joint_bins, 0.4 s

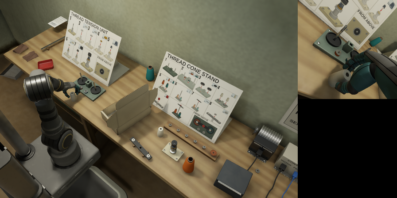R joints -15 4 47 132 -55 50 115, 305 240 46, 0 0 -100, 97 -26 0, 34, tips 13 16 105, 20 62 105, 5 63 105. Torso joints 470. Base. Camera -126 -649 1108, 49 40 -78, 63 -77 0

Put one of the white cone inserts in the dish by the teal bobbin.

128 128 128 128 127 128 128 65 128 131 128 128 123 128 128 123 128 128 128 128 128
